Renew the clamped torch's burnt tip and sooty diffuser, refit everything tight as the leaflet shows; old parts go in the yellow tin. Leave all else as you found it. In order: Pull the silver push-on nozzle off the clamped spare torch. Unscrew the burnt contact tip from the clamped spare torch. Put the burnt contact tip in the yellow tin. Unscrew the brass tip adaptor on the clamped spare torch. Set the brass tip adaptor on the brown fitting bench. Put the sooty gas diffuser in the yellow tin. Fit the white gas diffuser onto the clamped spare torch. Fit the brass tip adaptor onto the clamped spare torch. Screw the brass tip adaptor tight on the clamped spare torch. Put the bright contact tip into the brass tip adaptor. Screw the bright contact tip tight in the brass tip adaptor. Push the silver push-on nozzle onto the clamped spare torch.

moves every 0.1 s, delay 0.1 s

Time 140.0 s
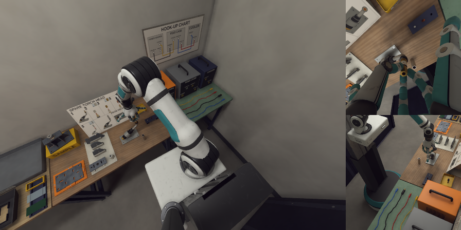C556 R422696374500600500556500417012t500487646i611464631m509512646r491512647l389464630e475559327

R501498500500521501500i493502506l506502505
R501498500500535500500i494502505m493492494r507490493l506502505
R501499500500546500500t500512492i494502504m492491493r507488492l506502504
R501499500500551500500t500514491i497501502m490490492r508487491l506502504
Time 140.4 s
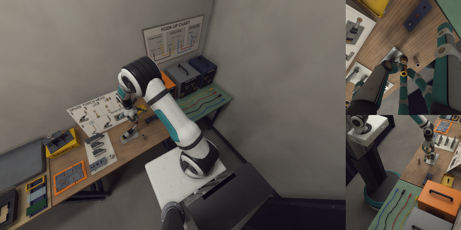C556 R422696375500600500529500404012t500488646i603466638m509511646r492512647l396466636e475559327

R501498500500553500500l506502504
R501498500500553500500l507502504
R501498500500553500500l507502504
R501498500500553500500l507502504
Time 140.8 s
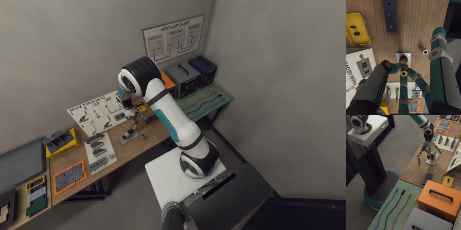C556 R422696374500600500445500416011t500488646i596469642m509511646r493512646l404469642e475560327

R501498500500553500500
R500498500501553500500
R500498500501553500500
R500498500500553501500
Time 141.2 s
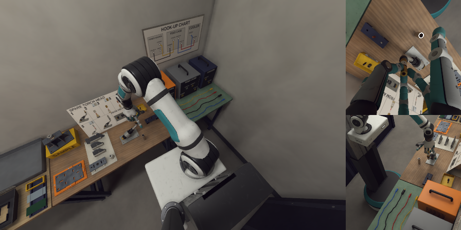C556 R422696374501600500402501480011t500487646i596469642m509510646r493512646l410470645e474560327

R500498500500553501500
R500498500500553500500m490492493r506487492l501501500
R500498500500553500500
R501498500500553501500
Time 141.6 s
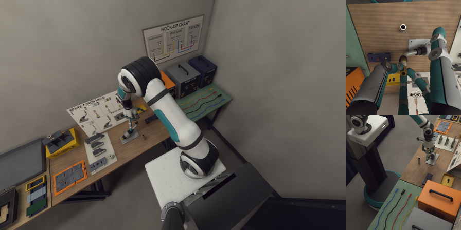C556 R422696374501600500417500556011t500487646i596469642m508510646r492511646l411471645e474560327

R501498501500553501500
R501498501500553500500
R501498501500553500500
R501498500501553500500
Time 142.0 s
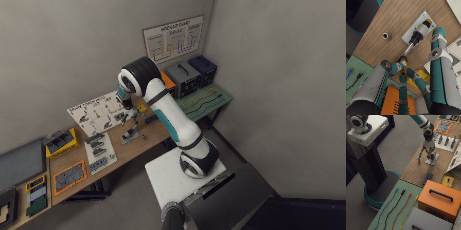C556 R422696374500600500472500596011t500487646i596469642m508510646r491511646l411471645e474560327

R501498500501553500500
R501498500500553501500
R501498500500553501500
R501498500500553500500
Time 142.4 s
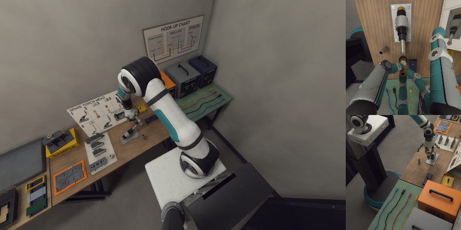C556 R422696374500600500549500587011t500487646i596469642m507511646r491511646l411471645e475560327

R501498500500553500500
R501498500500553500500t500515491m493491494r509488492
R501498500500553500500
R501498499500553500500
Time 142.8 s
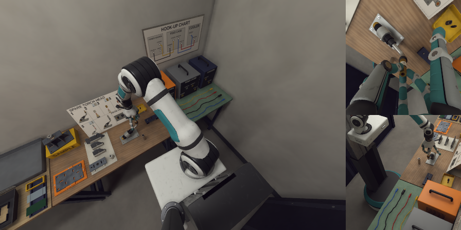C556 R422696374500600500597500526011t500487646i596469642m507511646r491511647l411471645e474560327

R501499499501547500500
R501499500501537500500m492490493r509486491
R501498499500524501500
R501498499500511501500
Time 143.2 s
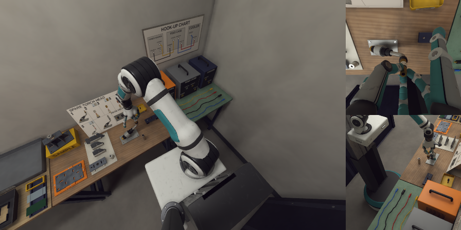C556 R422696375500600500591500459011t500488646i596469642m507511646r491512647l411471645e474560327

R501498500500503500500
hold
hold
Rt500507496i502500499m496495496r504493495
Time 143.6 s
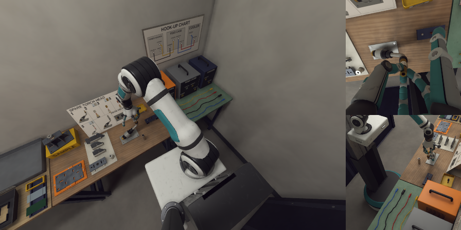C556 R422696375500600500586500450011t500488646i596469642m508511646r491512647l411471645e474560327

Rt500499500i501500500m500499500r500499500
R501499499500498500500m500501500r500501500
R501499499500496500500
R501499499500488500500t500500499m500500499r500500499
R502499499500476501500t500499499m501501499r499500499l498499499
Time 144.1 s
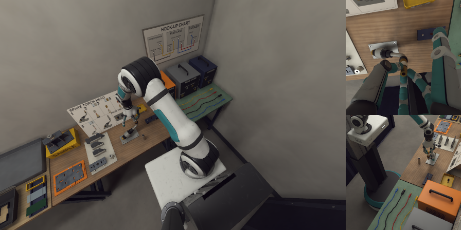C556 R422696375500600500589500454015t500486646i597469642m509513647r491514647l411471645e474560327

R502499500500462501500t500496500i501499499m502503499r497503499l497499499
R502499500500453500500t500495500m503503499
R502499500500448500500t500497500i501500500m502502500r499502500
R501499499500447500500t500499501i508498494l490497494
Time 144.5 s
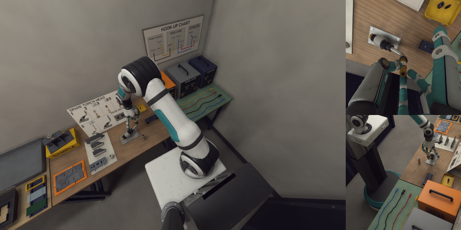C556 R422696375500600500599500511022t500482646i597468641m511515646r488516646l408470644e475560327

R502499499500447500500t500499501i511497492m500500501l487496492
R502499499500447500500i512496491l487496492
R502499500500447500500i509497493l488496491
R501499500500447500500l492497493
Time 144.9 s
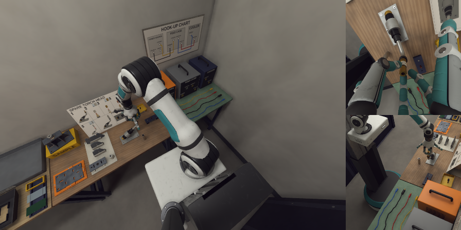C556 R422696374500600500553500585023t500481646i610465632m511516647r489516646l393466634e475560327

R501499500500448500500i503499497
R501499499500448500500l496499496
R502499499500447500500
R502499500500447500500l496499496
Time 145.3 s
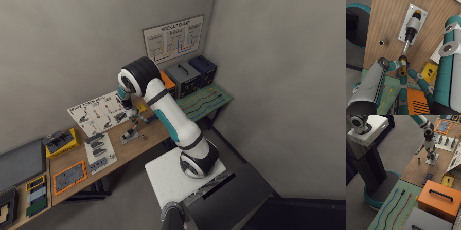C556 R422696374500600500487500599023t500481647i612464630m511516647r489516646l391465633e474560327

R502499500500447500500
R501499500500447500500
R501499499500447500500
R501499499500447500500
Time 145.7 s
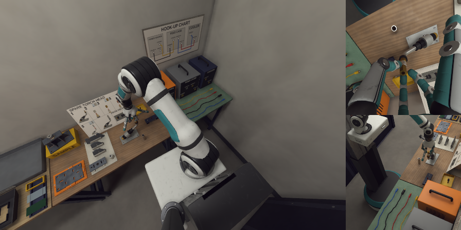C556 R422696375500600500415500552023t500481647i612464629m511516647r489516646l391465633e474560327

R502499499500448500500
R502499500500448500500
R501499500500447500500
R501499500500447500500
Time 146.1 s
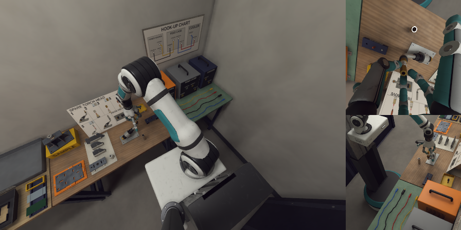C556 R422696375500600500401500486023t500481647i612464629m511516647r489516646l391465633e475560327

R501499499500447500500
R502498499500447500500
R502498499500447500500
R502499500500448500500
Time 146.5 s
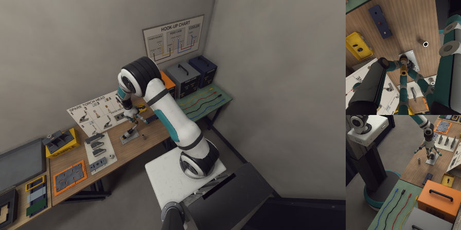C556 R422696374500600500441500420023t500481647i612464629m511516647r489516646l391465633e475560327

R501499500500448500500
R501499500500447500500
R501499499500447501500
R502499499500455501500
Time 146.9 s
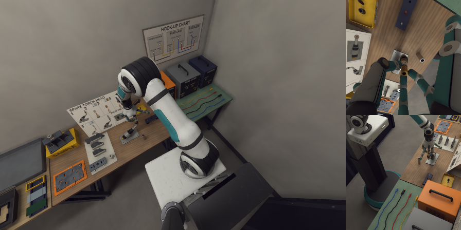C556 R422696375500600500515500401023t500481647i612464629m511516647r489516646l391465633e474560327

R502499500500465500500
R502499500500479500500
R501499500500492500500
hold
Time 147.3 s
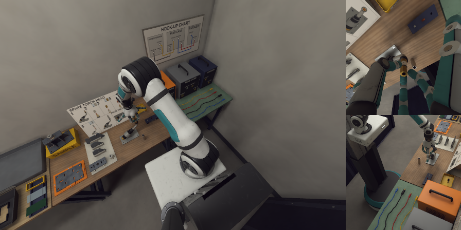C556 R422696375500600500556500417023t500481647i612464629m511516647r489516646l391465633e475560327

hold
Rm500499500
Rt500504500m498496500r502497500
Rt500505500m497496500r502496500
Rt500505500m497496500r503496500
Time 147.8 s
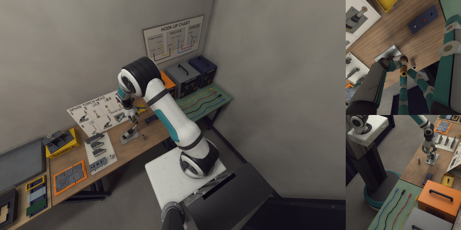C556 R422696375500600500556500417018t500484647i612464629m510514647r490514647l391465633e474560327

Rt500505500m500500499r503496500
Rt500505500m500500499r503496500
Rt500503500r500500499
Rt500504497i499500501m495494497r503496497l497499497
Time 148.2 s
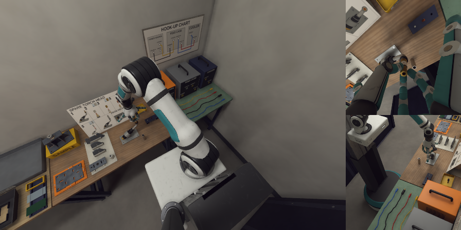C556 R422696375500600500556500417014t500488647i612464629m510514647r491513647l391465633e474560327

Rt500509493i495502504m492489494r507491493l500499500
R502499499t500514491i494502505m490486492r509488492l503500502
Rt500510494i494502505m493490494r507492494l505501504
R501498500500508501500i494502505m493492495l506502505
R501498500500520501500i494502505r507493495l506502505
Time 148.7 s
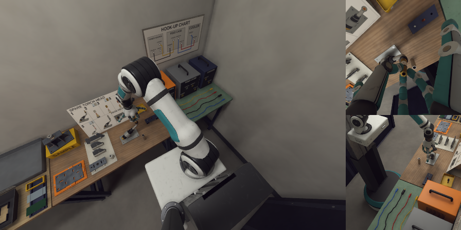C556 R422696374500600500556500417011t500488646i607465634m509512647r491511646l394465635e474560327

R501498500500533500500i494502504m492492494
R501499500500545500500t500511493i494502504m491491493r507492494
R501499499500551500500t500513492i493502504m490489492r508490493
R502498499500553500500t500514491i493502504m489488491r509489492
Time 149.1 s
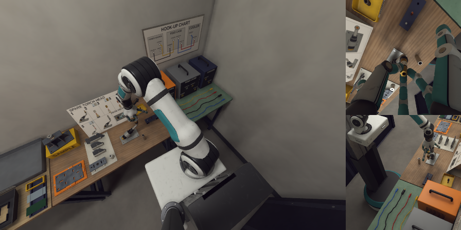C556 R422696375500600500503500400011t500488646i599468640m510512647r492511646l400467640e475560327

R501498499500553500500i494502504
R501498499500553500500i494502503
R501498499500553500500i496501502r508490493
R501498499500553500500
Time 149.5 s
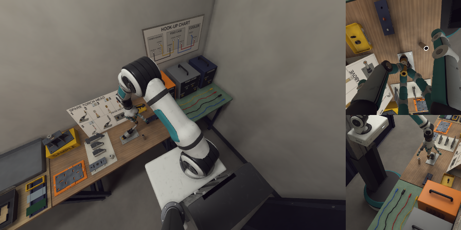C556 R422696374500600500438500421011t500488646i593470644m510512647r492511646l400467640e475560327

R501498499500553500500
R501498500500553500500
R500499500500553500500
R500499500500553501500
